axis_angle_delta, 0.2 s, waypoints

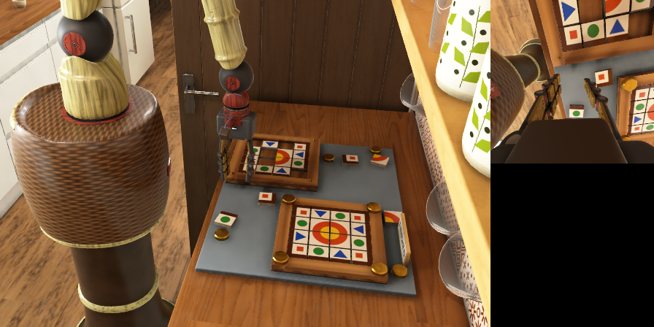R 390 -59 82, 0 1 -100, 95 -31 0, 52. Base. Camera 385 -1160 843, 2 83 -55, 100 -2 0

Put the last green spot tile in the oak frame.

position: -1.2 -5.1 -0.1; rotation: -0.24 0.04 -0.97 2.1
base: 0.0 0.0 0.0
